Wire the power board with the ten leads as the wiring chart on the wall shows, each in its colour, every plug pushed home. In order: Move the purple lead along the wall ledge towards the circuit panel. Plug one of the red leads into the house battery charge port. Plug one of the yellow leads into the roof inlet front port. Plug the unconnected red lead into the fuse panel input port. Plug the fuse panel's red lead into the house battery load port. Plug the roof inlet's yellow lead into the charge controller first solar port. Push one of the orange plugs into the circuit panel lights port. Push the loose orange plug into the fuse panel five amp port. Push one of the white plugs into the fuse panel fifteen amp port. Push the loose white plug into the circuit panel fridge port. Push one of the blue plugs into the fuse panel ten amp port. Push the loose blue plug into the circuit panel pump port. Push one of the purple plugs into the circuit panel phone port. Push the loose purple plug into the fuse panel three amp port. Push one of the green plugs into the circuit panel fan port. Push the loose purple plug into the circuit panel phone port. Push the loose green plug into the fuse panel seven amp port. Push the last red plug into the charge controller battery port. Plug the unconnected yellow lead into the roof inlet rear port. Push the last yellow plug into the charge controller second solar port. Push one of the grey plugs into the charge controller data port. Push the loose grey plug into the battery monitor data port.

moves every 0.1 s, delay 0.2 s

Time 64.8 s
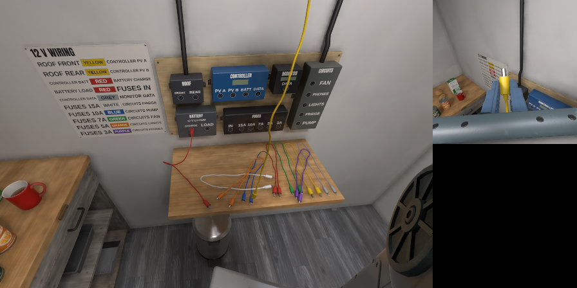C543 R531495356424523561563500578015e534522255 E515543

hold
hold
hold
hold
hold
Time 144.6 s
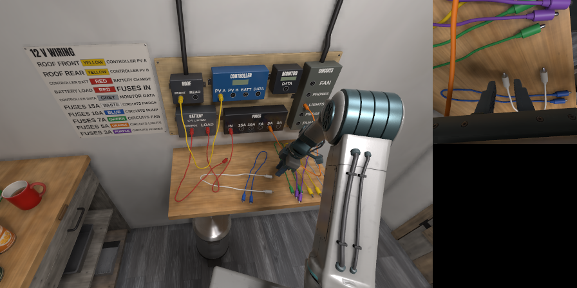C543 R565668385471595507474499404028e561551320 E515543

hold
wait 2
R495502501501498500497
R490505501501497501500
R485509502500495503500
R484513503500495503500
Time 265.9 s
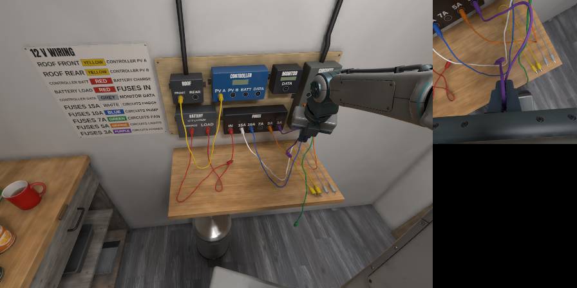C543 R571610373509596528595500470003e569527273 E515543

hold
hold
hold
hold
hold
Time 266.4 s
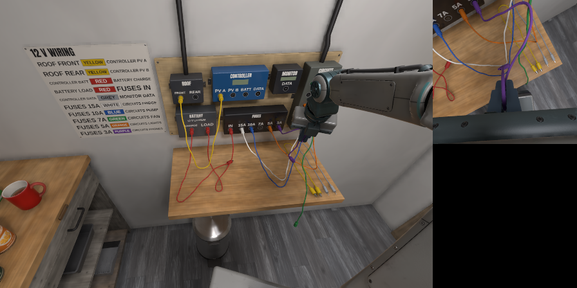C543 R571610373509596528595500470003e569527273 E515543

hold
hold
hold
hold
hold
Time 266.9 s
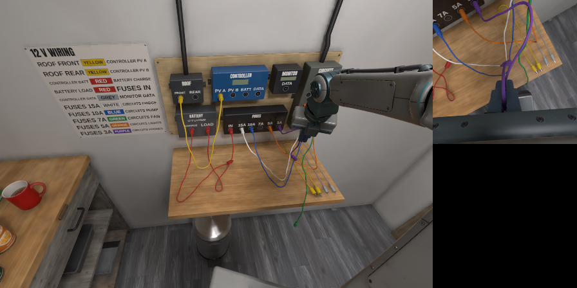C543 R571610373509596528595500470003e569527273 E515543

hold
hold
hold
hold
hold
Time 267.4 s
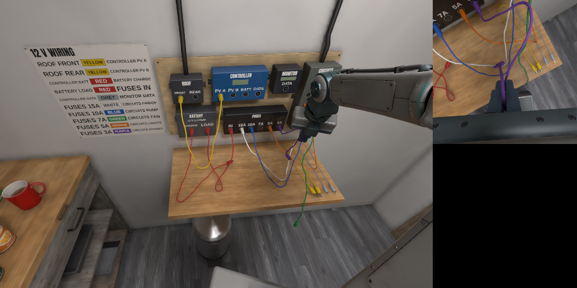C543 R571610373509596528595500470003e569527273 E515543

hold
hold
hold
hold
hold
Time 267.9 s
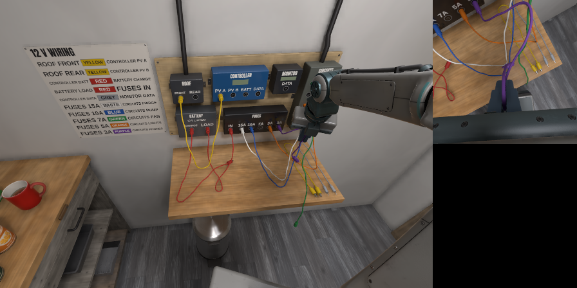C543 R571610373509596528595500470003e569527273 E515543

hold
hold
hold
hold
hold
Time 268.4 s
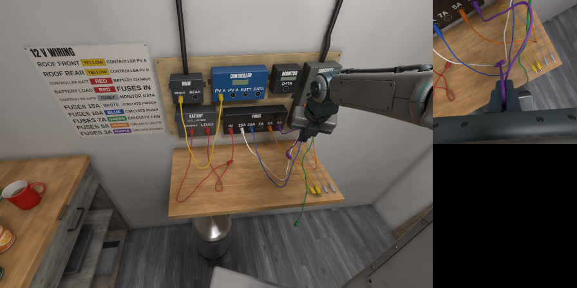C543 R571610373509596528595500470003e569527273 E515543

hold
hold
hold
hold
hold
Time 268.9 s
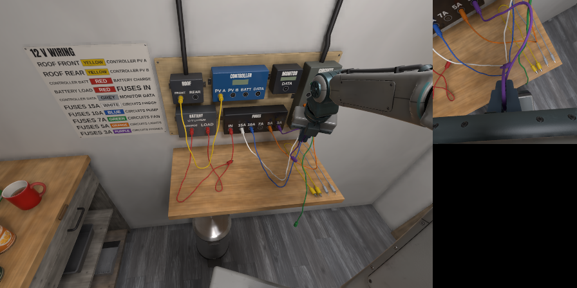C543 R571610373509596528595500470003e569527273 E515543

R498502499500496500500
R496503499500491500500
R494506497500485500500
R491508496500479500500
R490510495500474501500
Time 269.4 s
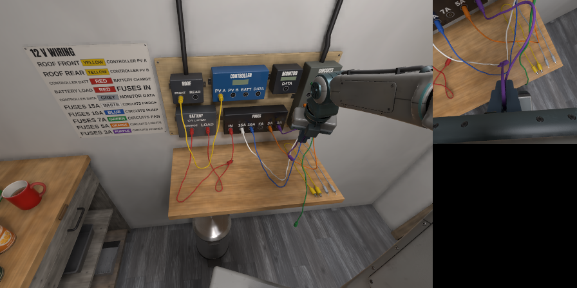C543 R570611373508596529597500476003e569527273 E515543

R489511494500472501500
R489511494501472500500e529511498
R489510494501472500500
R490510494500472500500
R492511495500472500500
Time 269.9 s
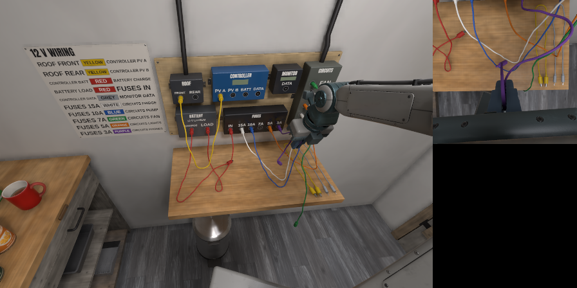C543 R565616370494596529598500522003e580531271 E515543

R492511495500472500500
R492510494500472500500
R492510494500473500500
R493512494500473500500
R495516495500474500500
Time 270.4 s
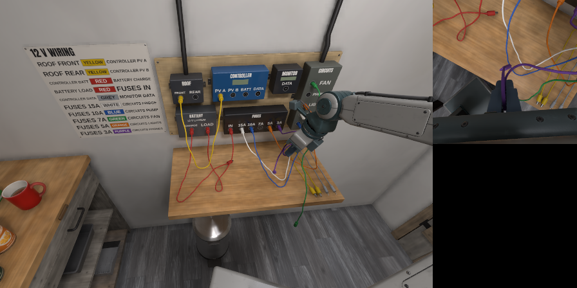C543 R560622367480595522573500568003e596540274 E515543

R498520495500476500500e524525514
R501524495500479500500e522525513
R503527496500482500500e519524513
R505531496500484500500
R506534497500486500500
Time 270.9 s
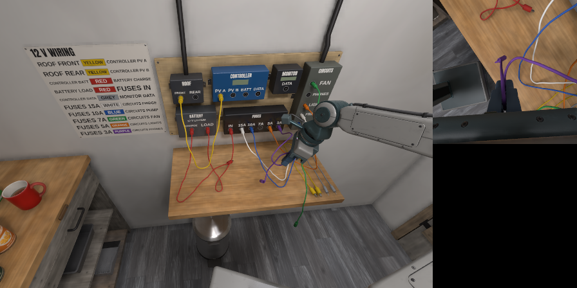C543 R558631364472595510535500594003e609552280 E515543

R507534498500489500500
R507534499500493499500
R508534499500495499500
R507533499500496500500
R507531499500497500500e509519507
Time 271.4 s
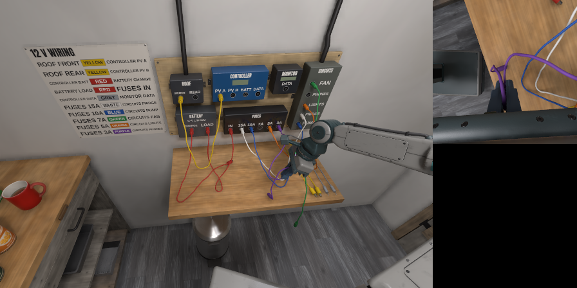C543 R561649363471596503512500599003e616564287 E515543

R506529500501498500500
R505525500
R504521500500499500500
R503519500
R503518501
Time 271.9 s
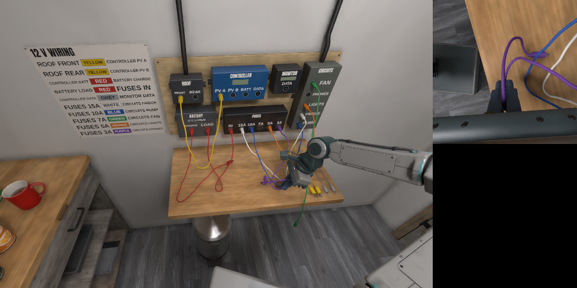C543 R565665362470595502507500600003e620573291 E515543

R503513500
R501508500500500500526
R501504500
hold
hold
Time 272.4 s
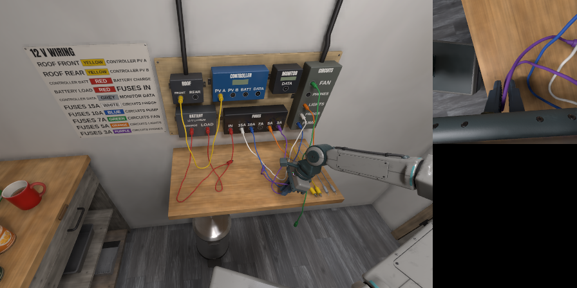C543 R566673363470595502506500600024e621577293 E515543

R500499500
R501496500
R502491500
R504484500
R504478499500500500497
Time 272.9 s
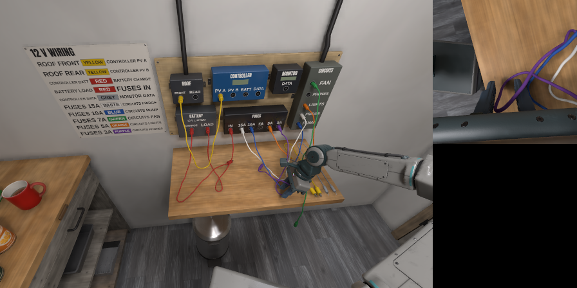C543 R566673363470595501506500600029e621577293 E515543

R499470498e498487489
R492465497e495484490
R485465497e492482493
R482469497e490482496
R484477498e492487498
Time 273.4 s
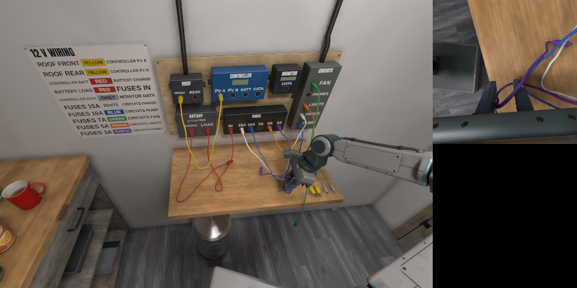C543 R566660362470595502506500600026e620570288 E515543

R490486498
R495493499500500500500
hold
hold
hold
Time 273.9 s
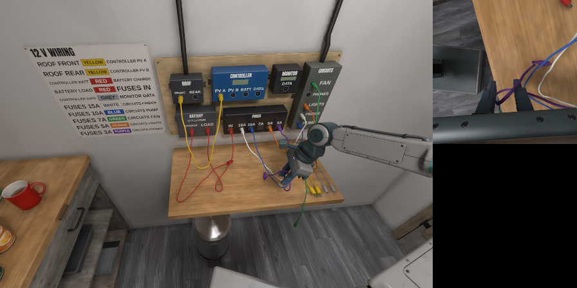C543 R560649361471596502506500600026e616564287 E515543

hold
R500500500500500500540
R500500500500500500540
R500500500500500500540
R500500500500500500520
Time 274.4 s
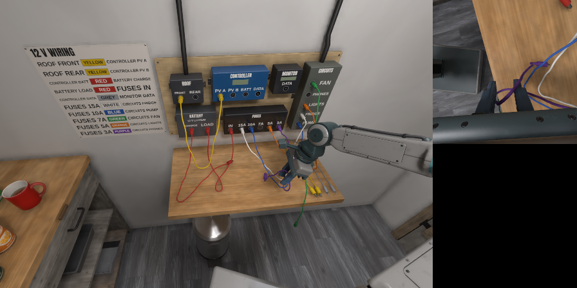C543 R560649361471596502506500600028e616564287 E515543

hold
hold
R500498500
R500493500
R500486500
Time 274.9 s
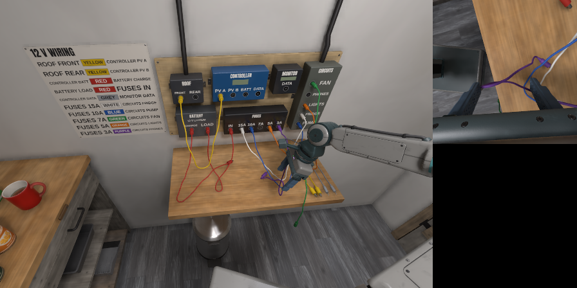C543 R560649361471596502506500600080e616564287 E515543

R500478500
R500476500
R500481500
R500489500
hold
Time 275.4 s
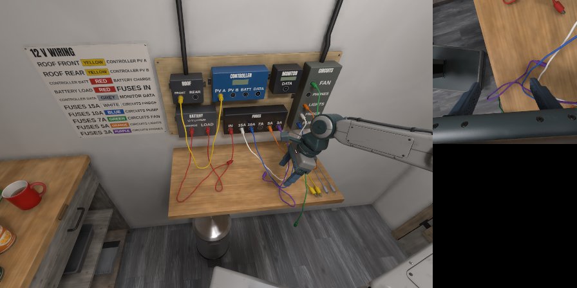C543 R560641361471596502506500600080e614561284 E515543

R500499500
hold
hold
R499501501500504501462
R497502502500509501500
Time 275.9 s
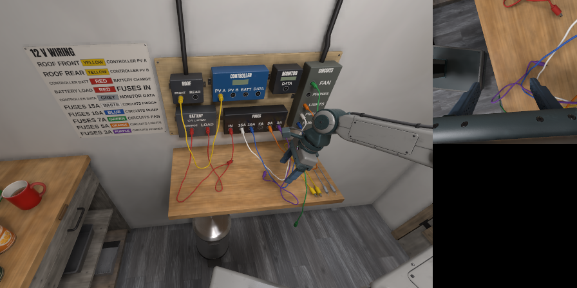C543 R560638361471596502506500600080e614559284 E515543

R495504504501515502500
R493506506501521503500e495492496
R492507507501524503500
R492507507501525503500
R491507507502526504500
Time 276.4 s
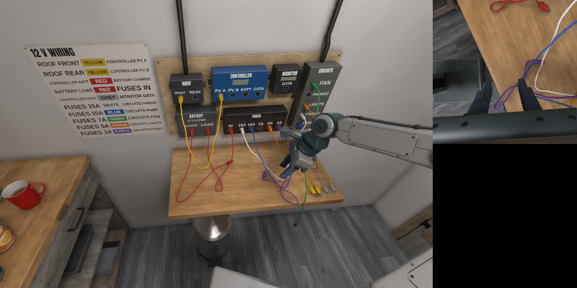C543 R558640363469595509527500596042e612557282 E515543

R492508507502527504500
R492508507503528503500
R491508507503528502500
R491508506503527502500
R492508507503527502500
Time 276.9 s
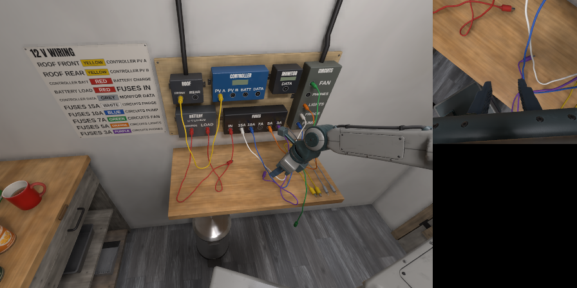C543 R553644367472592527570500572042e601546281 E515543

R493507506503526502500
R493506506503524501500e448482510
R495506504503520501500e453487509
R497505503502515500500
R498505502501512500500
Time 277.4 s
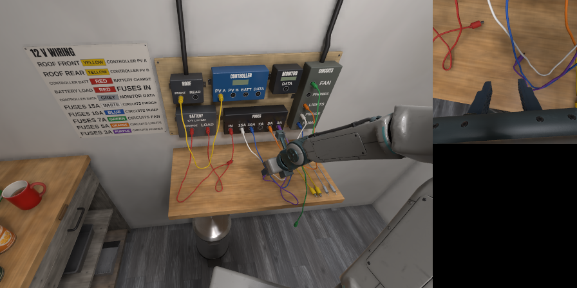C543 R549648370486589543595500530042e575533286 E515543

R498505503501511500500
R498506503502511500500
R498507502502510500500
R499508502501509500500
R502509503501510499500
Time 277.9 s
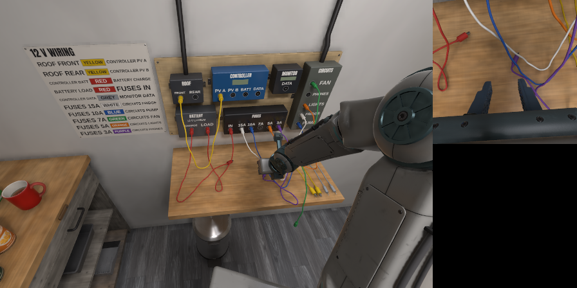C543 R547651372497588548600500507042e555530290 E515543

R502510503501510499500
R500510503501509499500
R502516504502513500500
R503523506503517499500
R502522506502515499500
